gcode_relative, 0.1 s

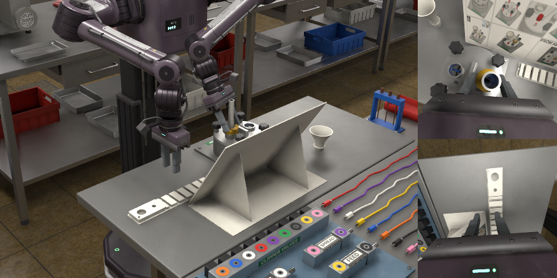R 494 -334 153, 1 0 -100, -100 -1 -1, 34. L 382 5 123, 49 12 -86, 23 -97 0, 52. Base. Camera 1596 -1193 1013, -65 59 -49, 67 75 1

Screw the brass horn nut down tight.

T1 G91 G1 X0.3 Y0.3 Z-0.1
T2 G91 G1 X-0.3 Y0.1 Z-0.2 A0.1 B0.0 C-9.9 S41.8
